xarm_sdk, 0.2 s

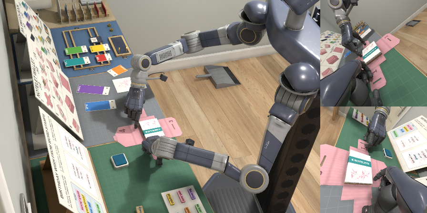R 549 -113 817, 0 -1 -100, 33 94 -1, 49, tips 15 3 125, 15 90 126, 6 44 75, -10 40 66, -22 39 60. L 506 89 800, 2 -12 -99, -16 98 -12, 19, tips 18 -23 107, 17 -70 108, 6 -43 75, -10 -40 66, -21 -39 60. Base. Camera 744 1200 2055, -16 -73 -66, -98 17 5
right.set_servo_cartesian([548.9, -113.0, 816.6, -179.5, 0.1, 160.9])
right.set_gripper_position(435)
right.move_thumb(15.2, 2.6, 124.5)
right.move_index(15.3, 89.9, 126.0)
right.move_middle(6.3, 43.6, 74.8)
right.move_ring(-9.8, 40.1, 65.8)
right.move_little(-21.7, 39.0, 60.0)
left.set_servo_cartesian([505.9, 88.8, 799.5, -172.9, 0.0, -171.0])
left.set_gripper_position(169)
left.move_thumb(17.6, -22.5, 107.3)
left.move_index(17.1, -69.7, 108.1)
left.move_middle(6.1, -43.5, 74.7)
left.move_ring(-10.0, -40.1, 66.4)
left.move_little(-20.9, -38.7, 59.6)
base.move(0.0, 0.0, 0.0)

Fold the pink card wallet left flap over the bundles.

right.set_servo_cartesian([547.9, -113.3, 810.8, -178.3, -0.1, 160.9])
right.set_gripper_position(441)
right.move_thumb(15.2, 3.3, 123.9)
right.move_index(15.7, 90.9, 126.0)
right.move_middle(6.3, 43.2, 74.4)
right.move_ring(-9.8, 40.1, 65.6)
right.move_little(-21.5, 39.0, 60.1)
left.set_servo_cartesian([506.1, 86.1, 803.4, -172.6, -0.2, -171.0])
left.set_gripper_position(166)
left.move_thumb(17.5, -23.2, 107.1)
left.move_index(17.0, -70.3, 107.9)
left.move_middle(6.1, -43.4, 74.7)
left.move_ring(-10.1, -40.5, 66.4)
left.move_little(-21.0, -39.4, 59.0)
base.move(-0.1, 0.1, 0.0)
